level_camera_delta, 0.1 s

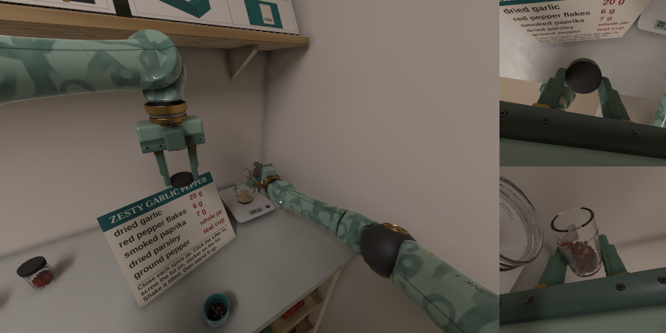R 27 371 654, -38 7 92, 4 -99 10, 42. L -147 204 334, 0 100 0, 89 0 46, 46. Base. Camera 509, 0 48 88, 100 0 0

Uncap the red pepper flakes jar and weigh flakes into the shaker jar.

R499502499502499496490 L500500500500500500490 B500500500
